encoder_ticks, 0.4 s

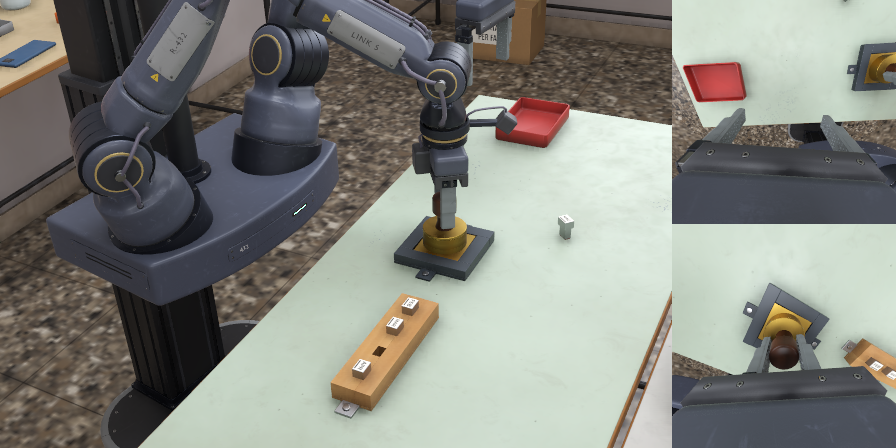R joints -56 56 -34 81 13 60 163, 462 70 72, 0 0 -100, 67 -74 0, 35. L joints -2 4 -8 102 -20 73 0, 385 319 198, 0 0 -100, 0 -100 0, 110. Torso joints 406. Base. Camera 1064 -891 782, -55 64 -54, 79 61 -7
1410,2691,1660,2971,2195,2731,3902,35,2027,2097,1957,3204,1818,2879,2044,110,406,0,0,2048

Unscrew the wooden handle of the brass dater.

1452,2670,1735,2971,2120,2725,3635,25,2027,2097,1957,3204,1818,2879,2044,110,406,0,0,2048
